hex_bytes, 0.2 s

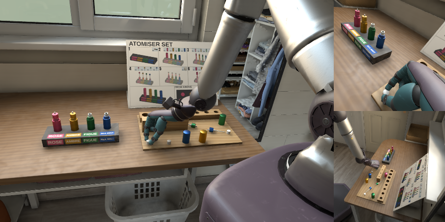R -28 451 630, -31 93 -19, -66 -7 75, 1, tips 15 36 125, 16 60 126, 7 45 63, -10 43 56, -22 42 51. Camera 479, 3 47 88, 100 -7 0

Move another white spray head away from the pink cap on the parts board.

7FF7FE80F800800800FFF7FD79C81E7F3853818800800800800800800800800800
